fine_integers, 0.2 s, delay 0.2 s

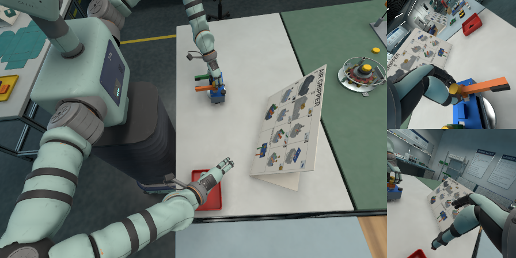R 387 -307 1086, 14 50 -85, 88 32 34, 81, tips 13 -10 103, 18 89 104, 3 90 105. L 422 125 985, 0 0 -100, -47 88 0, 25, tips 13 -21 105, 18 -58 105, 3 -58 106. Base. Camera 381 -484 1714, -8 46 -88, 99 -4 -12
38709,-30721,108616,-15554,-24239,-7809,8060,1263,-1035,10330,1781,8899,10427,342,8963,10528,42233,12538,98485,-7558,30475,56,2475,1324,-2055,10489,1780,-5815,10535,308,-5765,10561,0,0,0

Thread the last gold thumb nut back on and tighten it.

38727,-30744,108604,-15555,-24237,-7804,8060,1258,-1032,10331,1784,8896,10429,337,8961,10529,42243,12528,98480,-7543,30475,59,315,1566,-4922,9422,1687,-3923,9958,401,-4673,10201,-9,0,-1
